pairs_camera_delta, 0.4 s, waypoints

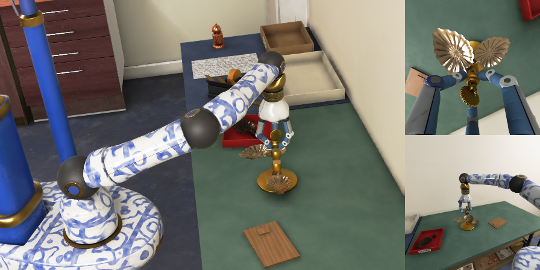R 214 20 1828, 11 84 53, 91 -29 28, 24, tips 0 -21 146, 17 10 146, -16 9 146. Base. Camera 1159, -10 -84 -53

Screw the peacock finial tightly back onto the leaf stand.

position x=+0 y=+1 z=+1 rotation rx=+5.5 ry=+41.0 rz=+25.9 grip=-15 thumb thumb_x=+0 thumb_y=+13 thumb_z=-6 index index_x=-15 index_y=-9 index_z=-8 middle middle_x=+13 middle_y=-8 middle_z=-7 | base forward=+0 left=+0 turn_left=-0.1
